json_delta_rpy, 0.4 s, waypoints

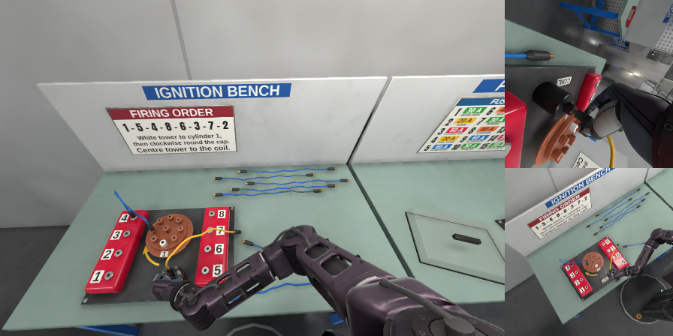R 361 180 934, 88 7 -48, -17 97 -17, 7, tips 12 26 104, 13 54 105, 6 37 53, -9 36 47, -18 35 43. Base. Camera 130 -19 1568, 68 -15 -72, -22 -98 0

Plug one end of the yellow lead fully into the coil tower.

{"arm": {"position": {"x": 0.0, "y": 0.0, "z": 14.0}, "rotation": {"roll": 7.2, "pitch": 6.5, "yaw": -4.4}, "thumb": {"thumb_x": 0.5, "thumb_y": -0.3, "thumb_z": -0.2}, "index": {"index_x": 0.1, "index_y": -0.7, "index_z": -0.2}, "middle": {"middle_x": -0.1, "middle_y": 0.1, "middle_z": -0.9}, "ring": {"ring_x": -0.2, "ring_y": 0.2, "ring_z": -0.3}, "little": {"little_x": 0.4, "little_y": -0.5, "little_z": 0.3}}, "base": {"forward": 0.0, "left": 0.1, "turn_left": 0.0}}
